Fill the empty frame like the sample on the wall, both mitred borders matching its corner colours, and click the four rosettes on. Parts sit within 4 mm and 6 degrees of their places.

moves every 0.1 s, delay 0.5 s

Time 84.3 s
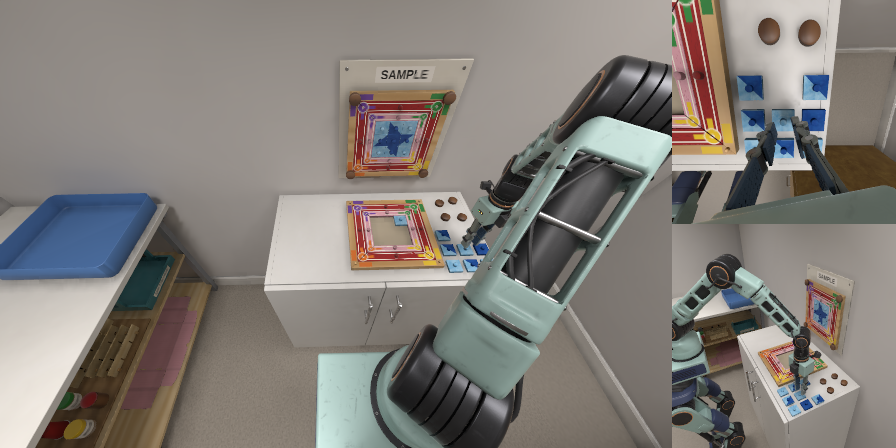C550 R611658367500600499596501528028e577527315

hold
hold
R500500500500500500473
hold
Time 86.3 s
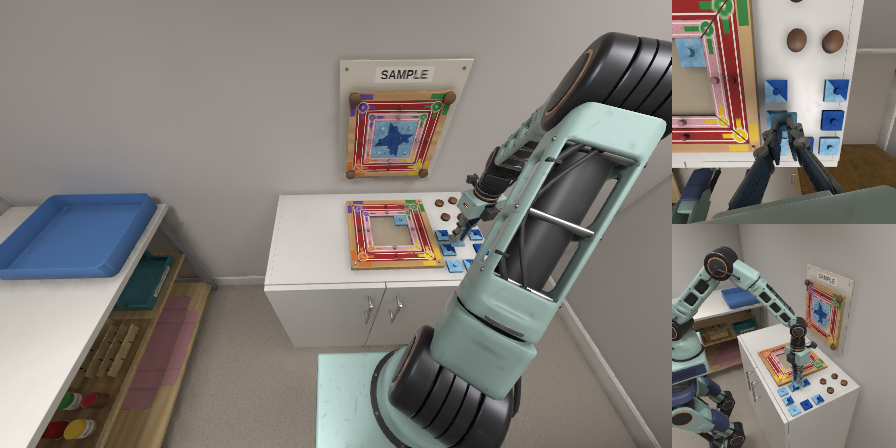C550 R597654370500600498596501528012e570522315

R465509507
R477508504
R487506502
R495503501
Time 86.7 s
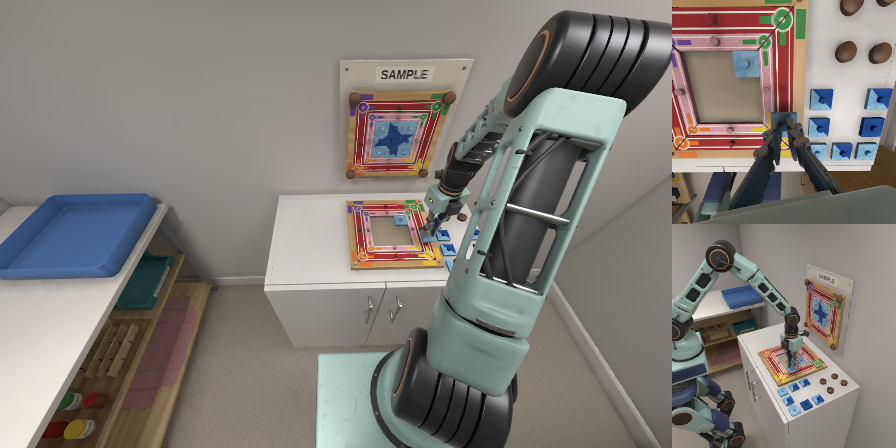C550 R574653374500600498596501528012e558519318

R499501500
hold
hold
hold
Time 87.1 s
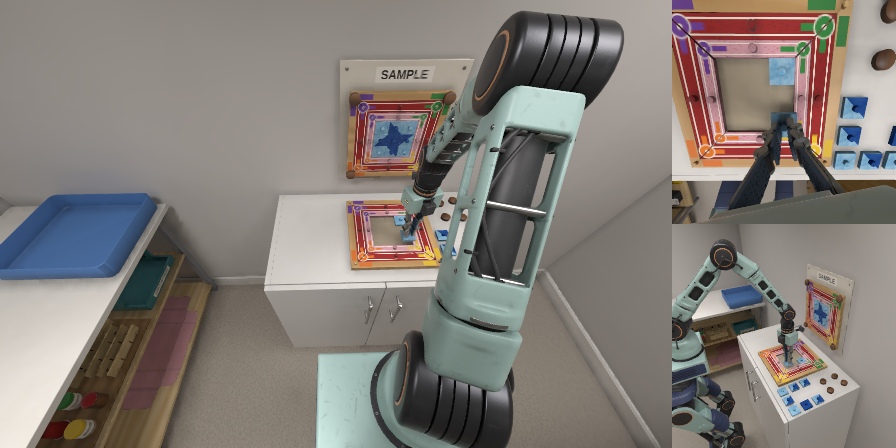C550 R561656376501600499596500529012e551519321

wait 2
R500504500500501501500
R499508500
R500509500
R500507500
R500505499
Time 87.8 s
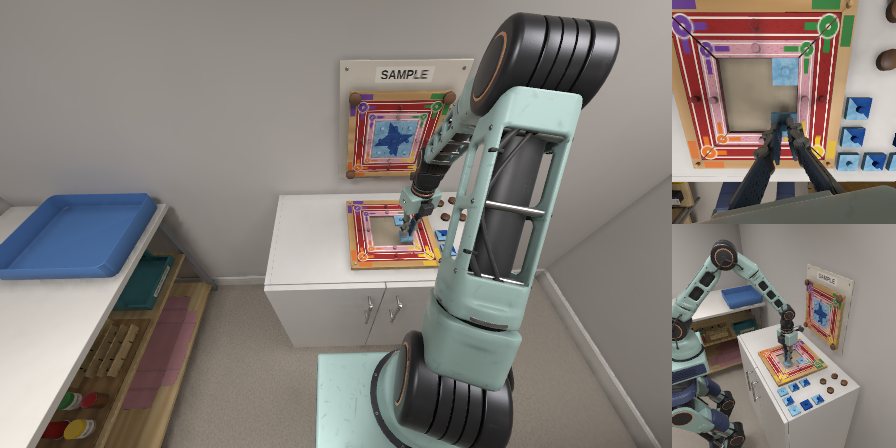C550 R560657376500600499596500529012e550520322

R500505499
R501505499
R502505499
R502503499
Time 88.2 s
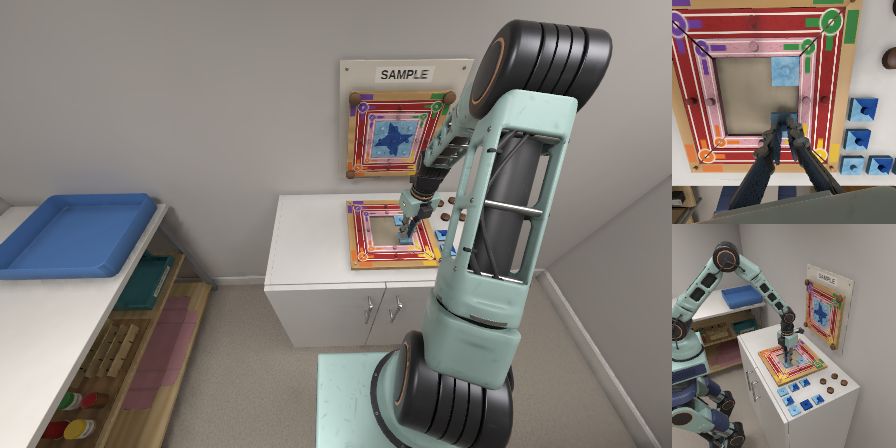C550 R560660376499600499596501528012e551521323

R500502499
hold
hold
hold
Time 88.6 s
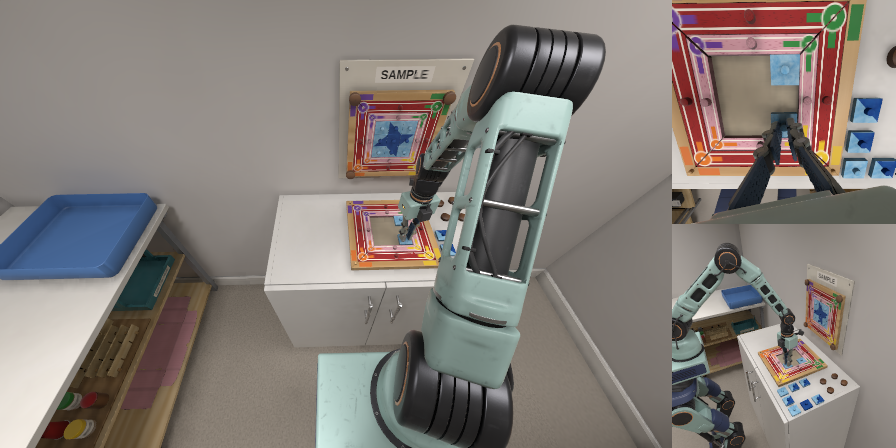C550 R560662376499600499596501528012e551522324

hold
hold
R500501500500500500510
hold
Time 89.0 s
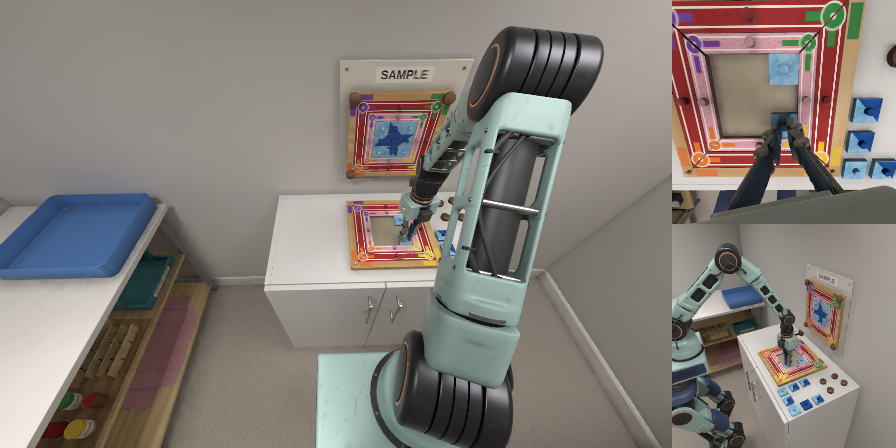C550 R561663376500600499596501528012e552523324

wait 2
R500495500
R500485500
R507480495500500500507
R518484488
R531490480
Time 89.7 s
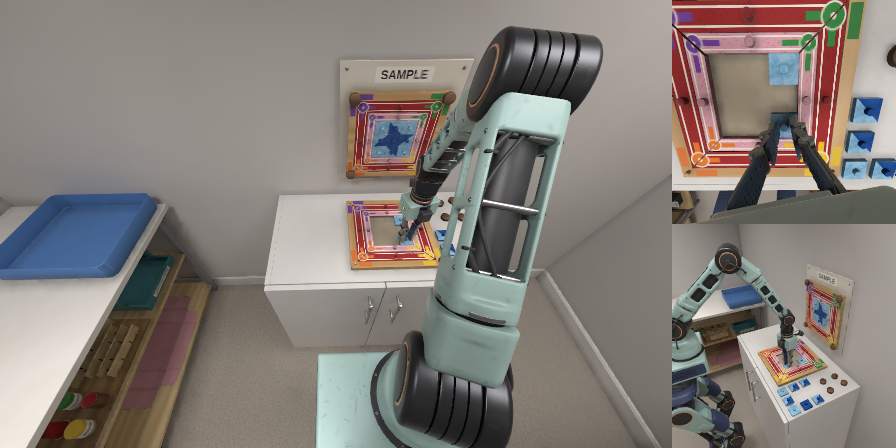C550 R560663376500600499596501528021e551523324

R542493473
R547496469
R548499469
R544504471499500500500
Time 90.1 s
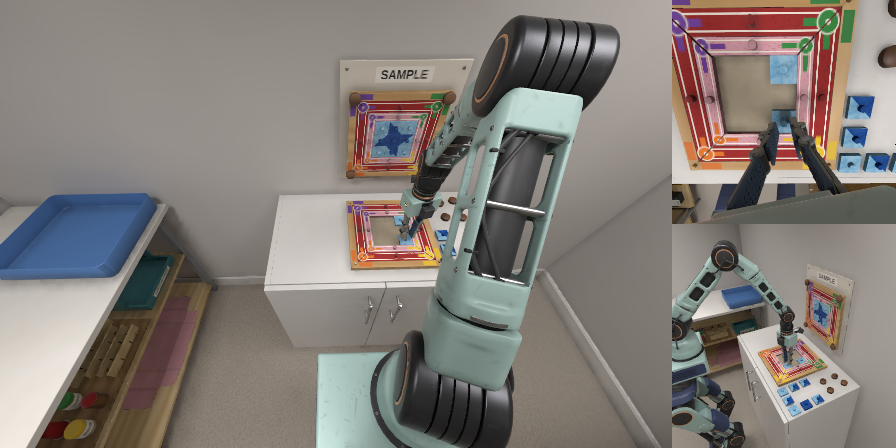C550 R562658375500600499596500528022e552519321

R537509476
R527511482
R517509489
R508505495
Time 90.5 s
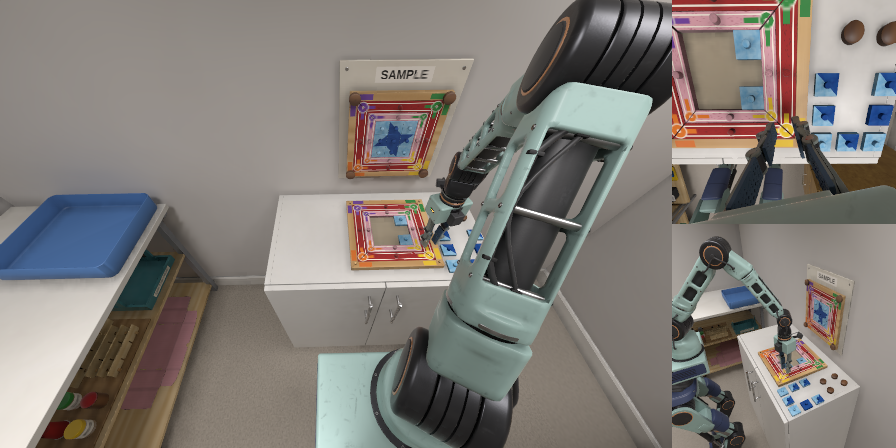C550 R578654364499600499596501528029e560515313

hold
R500500500
R500500500
hold
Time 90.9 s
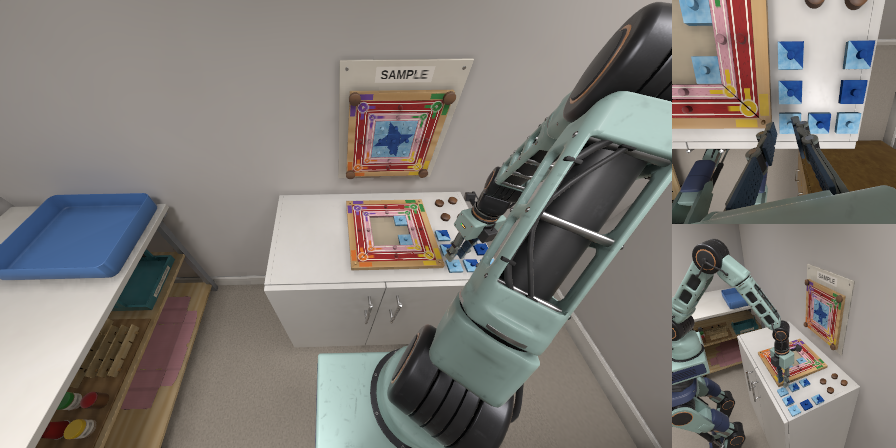C550 R593657354499600499596501528029e569517309

hold
hold
hold
R499506500
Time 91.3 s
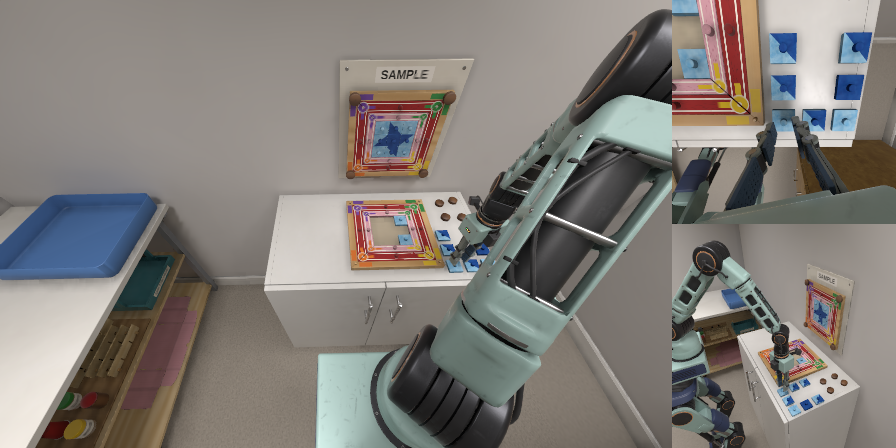C550 R597659352499600499596501528029e570517309

R499512499
R499514499
R500511500
R500507500
R500504500
R500502500
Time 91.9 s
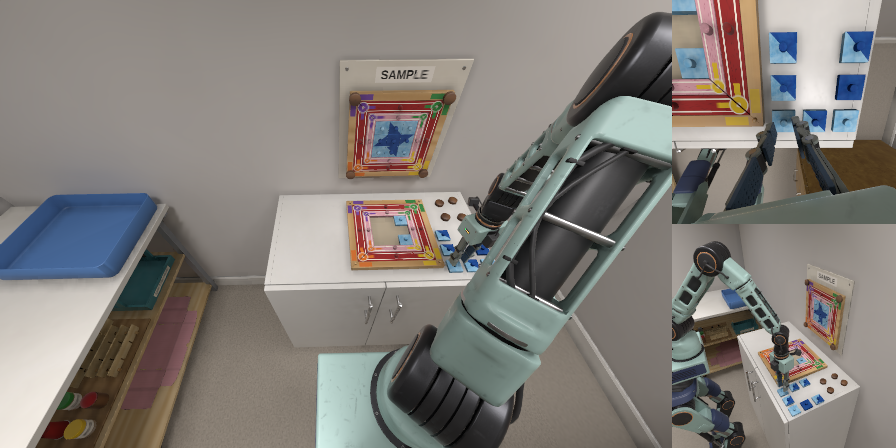C550 R596660352499600499596501528029e570518309

hold
R500500500500500500472
hold
hold
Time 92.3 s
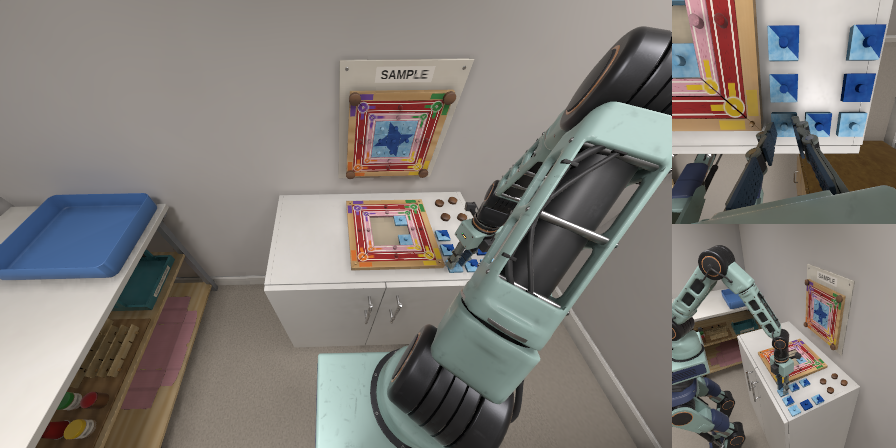C550 R596665351499600498596501528029e572521311

hold
hold
hold
R500498500
R500488500
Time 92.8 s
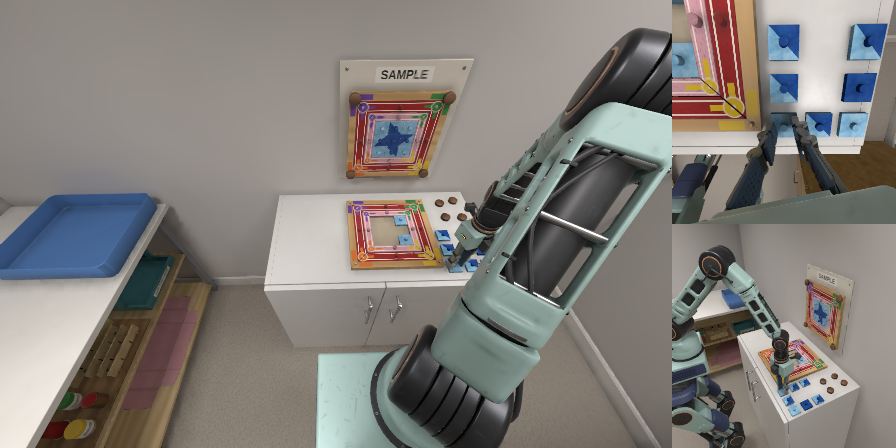C550 R596665351499600498596501528026e572521312

R498477501
R488476505
R475481510
R463487516
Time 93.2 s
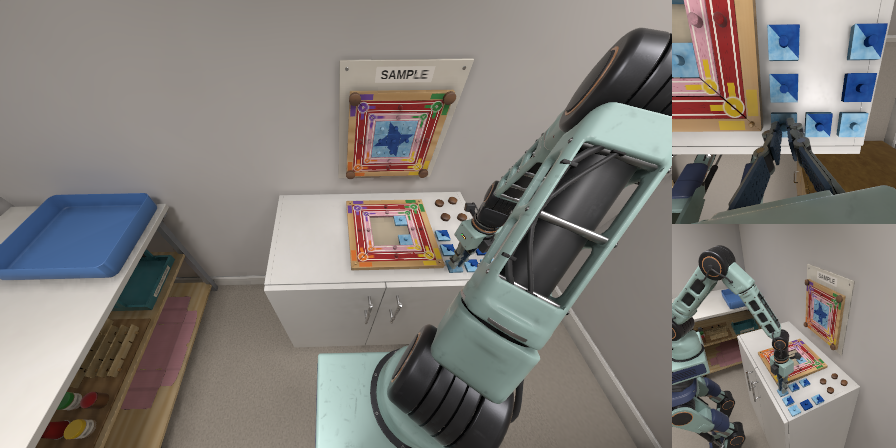C550 R596665351499600498596501528012e572521312

R455491519
R452495520
R452498520
R452499520
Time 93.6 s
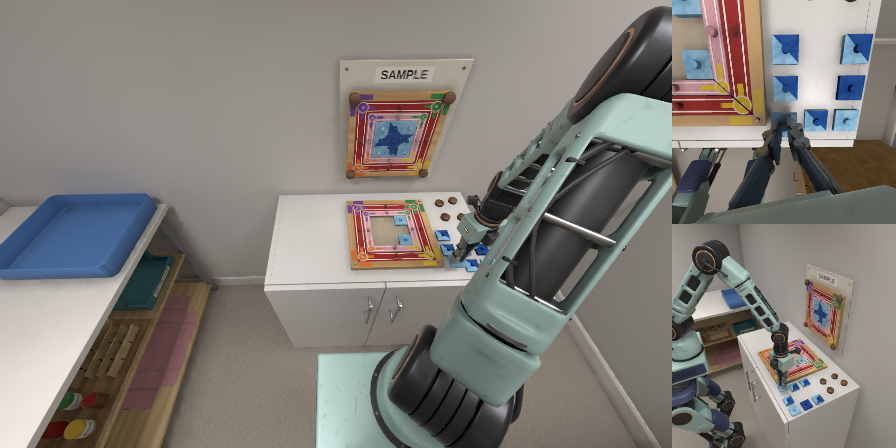C550 R595658352500600499596501528012e568516308

R452500520
R453502520
R453504520
R459507517
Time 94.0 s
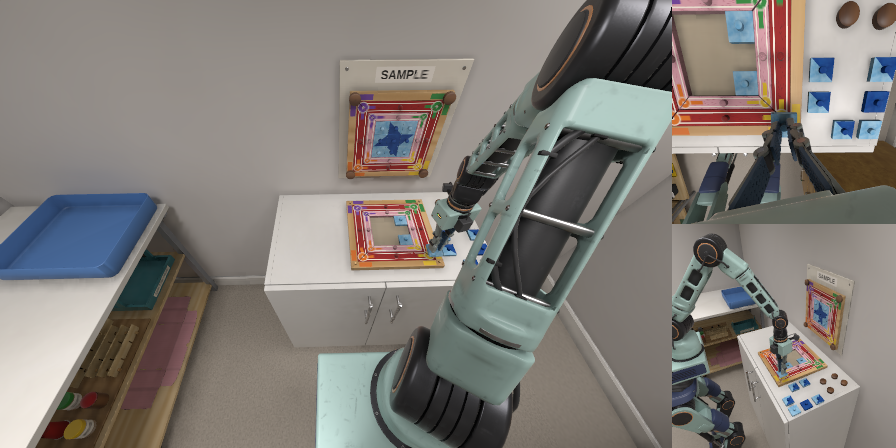C550 R576653360500600498596501528012e558513311

R467509514501501501500
R479508509
R488506505
hold
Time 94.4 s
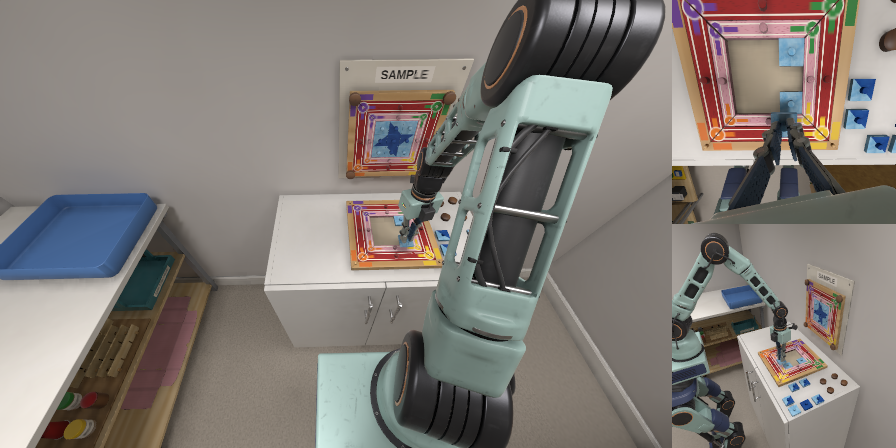C550 R557653368500600498596501528012e547514316

R499501500
hold
hold
hold
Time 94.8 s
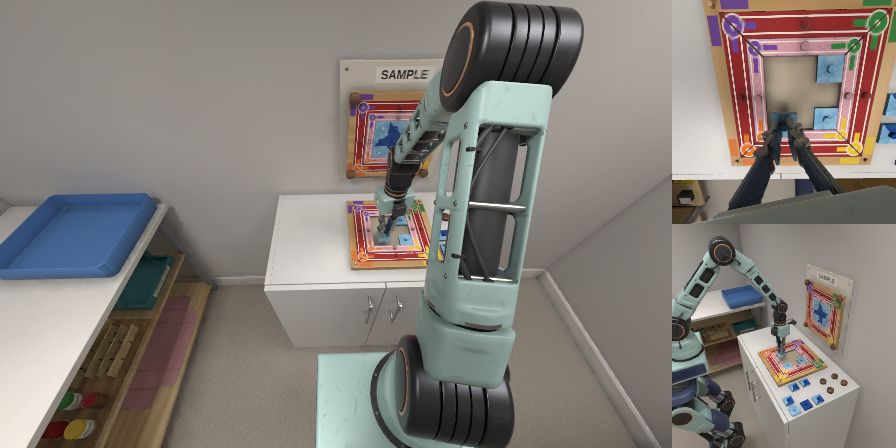C550 R540656375500600498596501527012e540518321

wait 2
R500504500500499499500
R500507500
R500508500
R500506500
R499505500
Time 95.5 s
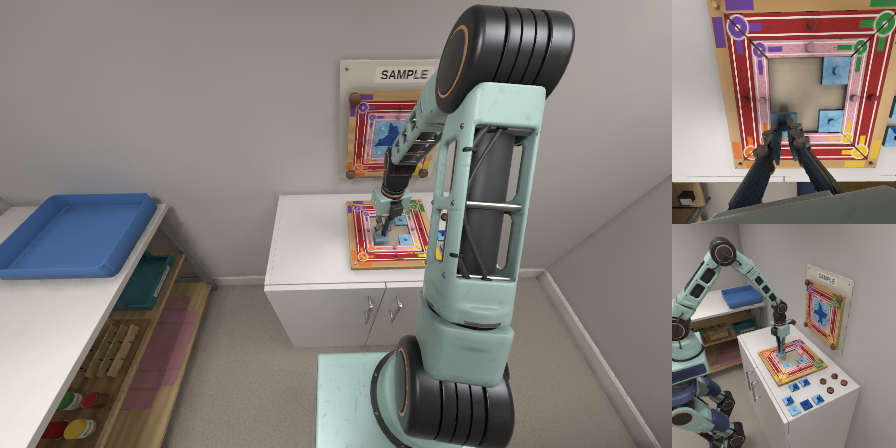C550 R539657376499600499596501527012e540518322

R499505500
R499505499
R498505498
hold
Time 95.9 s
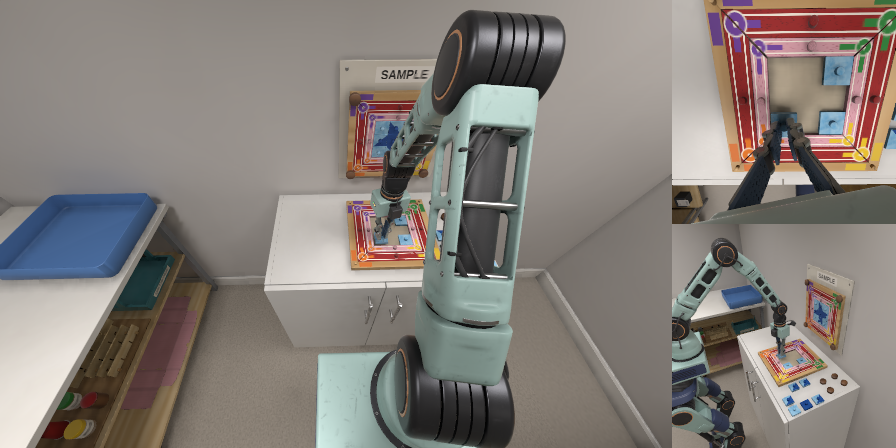C550 R539659376500600499596500528012e539519323

R500502499
hold
R500501500
hold
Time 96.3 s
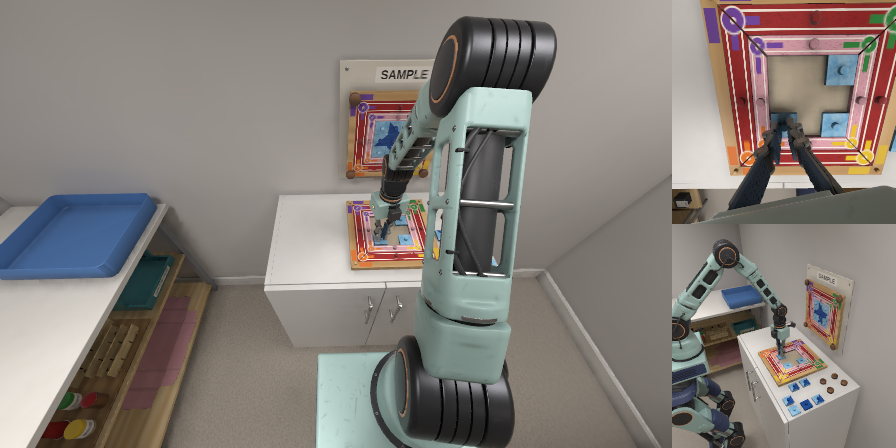C550 R539662376500600499596500528012e539521325

hold
hold
R500501500500500500510
hold
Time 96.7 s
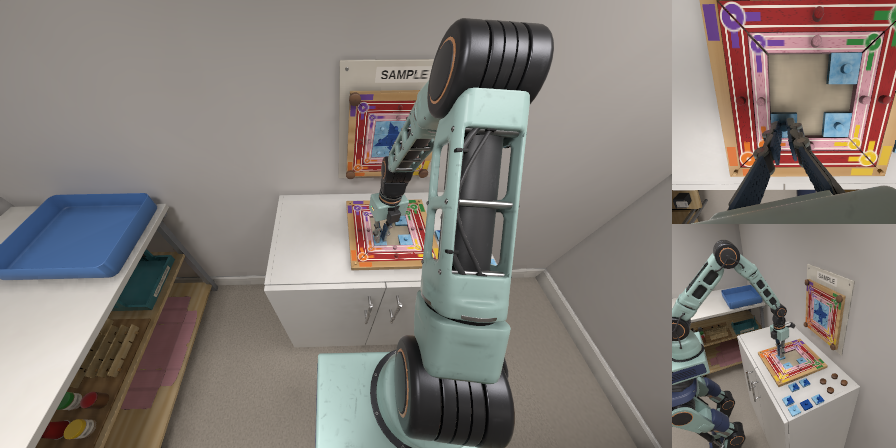C550 R538663375500600499596500528012e539521325

hold
hold
R500494500
R500484500
R507480498500500500507
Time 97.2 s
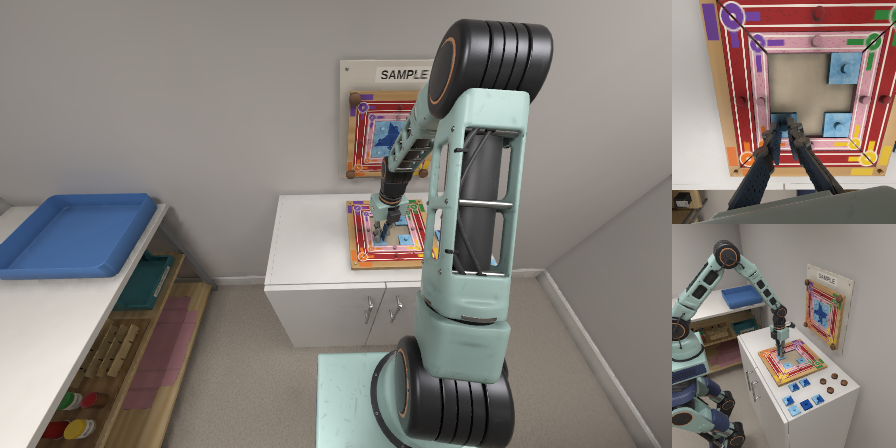C550 R538663375500600498596501528017e539521325

R521485495500501500500
R535490492500502500500
R546492489500504500500
R552494486500505500500
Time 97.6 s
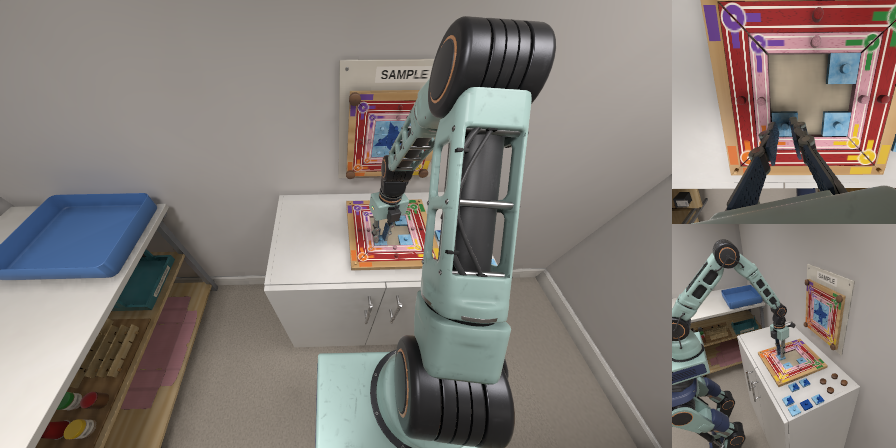C550 R538662375500600499596501528022e539521325

R554496486500504500500
R553497487500504500500
R553498487499505500500
R553499486499505500500
